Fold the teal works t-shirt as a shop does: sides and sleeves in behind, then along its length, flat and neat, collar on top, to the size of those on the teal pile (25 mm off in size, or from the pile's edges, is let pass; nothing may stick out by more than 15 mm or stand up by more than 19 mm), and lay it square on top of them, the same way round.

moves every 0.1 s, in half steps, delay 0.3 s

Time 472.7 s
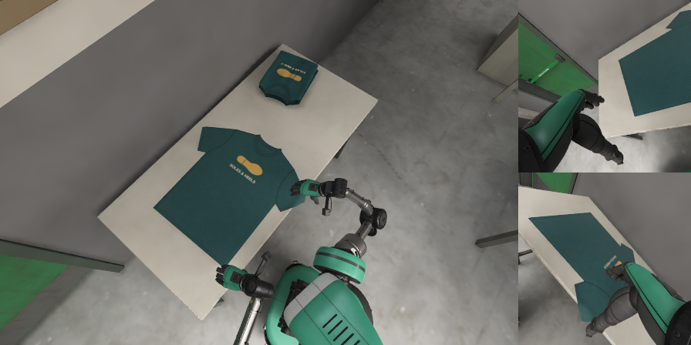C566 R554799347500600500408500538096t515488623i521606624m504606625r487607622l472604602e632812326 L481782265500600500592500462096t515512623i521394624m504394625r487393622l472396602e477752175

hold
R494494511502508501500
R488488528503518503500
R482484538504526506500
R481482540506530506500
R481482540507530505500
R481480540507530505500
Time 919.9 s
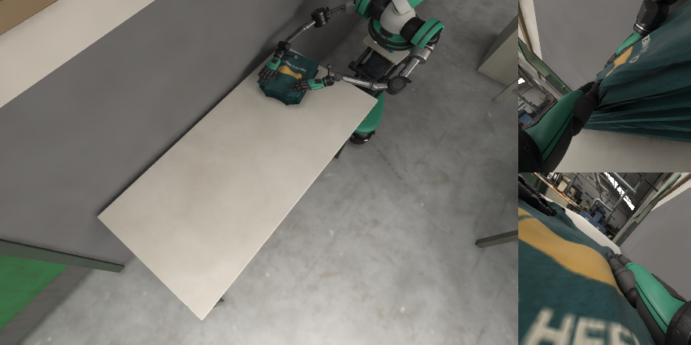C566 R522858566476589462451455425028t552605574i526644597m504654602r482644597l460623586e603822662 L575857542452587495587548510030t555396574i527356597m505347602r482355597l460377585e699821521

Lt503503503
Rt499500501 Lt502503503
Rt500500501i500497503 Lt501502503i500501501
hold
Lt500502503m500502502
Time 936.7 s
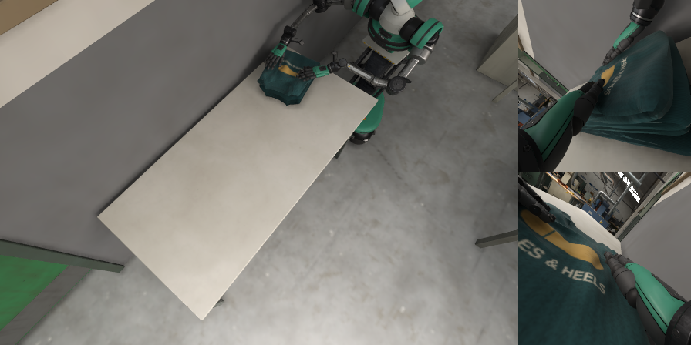C566 R532850586479593469449462423029t555604574i527644597m505653602r482645597l460623586e606813686 L584850560460591495591541510028t556396574i527357597m504349605r482355598l460377585e700821521

B458490500
B451488500
B454488500
B464491500
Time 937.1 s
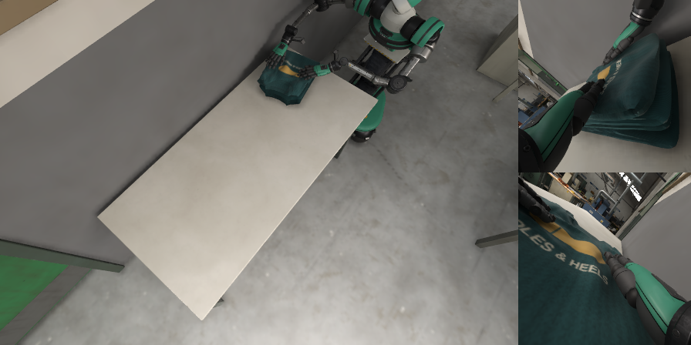C566 R538851594479593469449463423029t555604574i527644597m505653602r482645597l460623586e612813695 L590851568460592496591540510028t556396574i527357597m504349605r482355598l460377585e706821529

B481495500
hold
hold
hold
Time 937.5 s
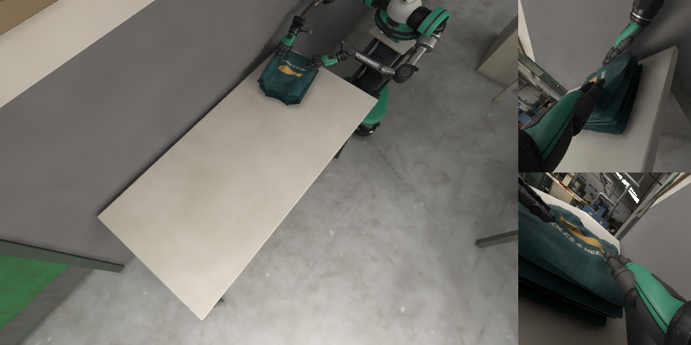C566 R548850609479592468449462423029t555604574i527644597m505653602r482645597l460623586e621813708 L600850583459591495591541510028t556396574i527357597m504349605r482355598l460377585e715821543

hold
R503496503500500500500
R502498501
hold
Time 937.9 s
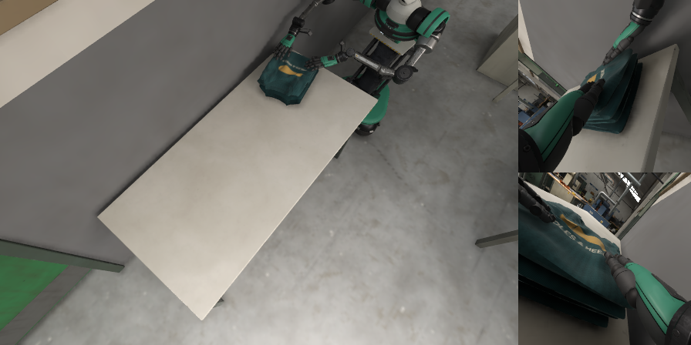C566 R547850607479593469449462423029t555604574i527644597m505653602r482645597l460623586e621813708 L599851581460591495591541510028t556396574i527357597m504349605r482355598l460377585e715821542

hold
hold
hold
R496500505497500501500 L499500502499500502500
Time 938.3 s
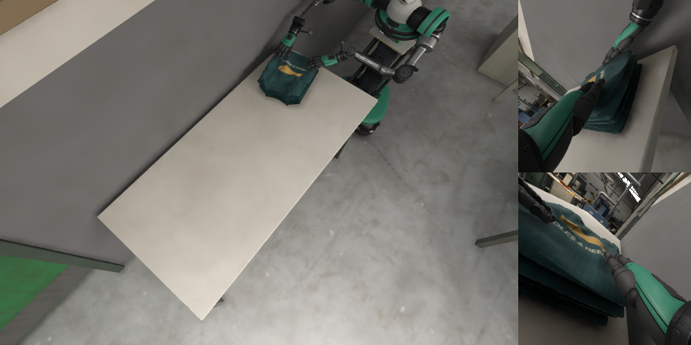C566 R547850607479593469449463423029t555604574i527644597m505653602r482645597l460623586e621813708 L599851581460591495591541510028t556396574i527357597m504349605r482355598l460377585e715821542

R491500507497500503500 L495504502501500504500
R490504509495502502500 L495510502501500504500
R493506508495502502500 L495510502501500504500
R496512505495500502500 L497512503501500504500
